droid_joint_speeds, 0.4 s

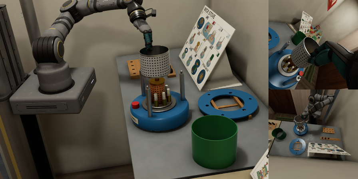R joints -89 74 -105 110 33 63 50, 452 17 267, 8 -22 -97, 35 -91 23, 0, tips 13 31 104, 20 40 105, 7 41 104. Torso joints 566. Base. Camera 613 -1189 734, -17 87 -46, 99 14 -10

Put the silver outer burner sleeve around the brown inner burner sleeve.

[0.03, 0.02, 0.08, 0.08, 0.05, -0.08, 0.03, 1.00, 0.000, 0.000, 0.000, 0.000, 0.000, 0.000, 0.000, 0.000, 0.000, 0.000, 0.000, 0.000, 0.000]
